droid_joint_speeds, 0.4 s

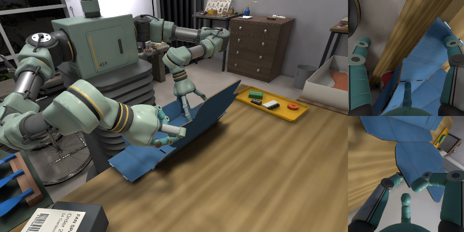R joints 69 37 -48 82 -106 91 112, 604 -126 153, 17 75 -64, 14 62 77, 10, tips 0 -1 147, 16 10 108, -17 10 108. L joints 79 43 -97 141 -166 112 125, 403 167 -4, 40 1 -92, 43 88 20, 142, tips 0 84 145, 71 -40 147, -74 -36 146. Torso joints 266. Base. Camera 904 -401 485, -61 56 -56, 70 71 -5

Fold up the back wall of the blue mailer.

[-0.53, 0.33, 0.40, 0.78, 0.29, -0.18, 0.15, 0.91, 0.000, 0.003, -0.002, 0.000, 0.000, 0.000, 0.000, 0.000, 0.000, 0.00, 0.00, 0.00, 0.00, 0.01, 0.00, 0.00, 0.06, 0.000, -0.005, 0.003, 0.000, 0.000, 0.000, 0.005, -0.009, -0.001, -0.002, 0.000, 0.000, 0.000]
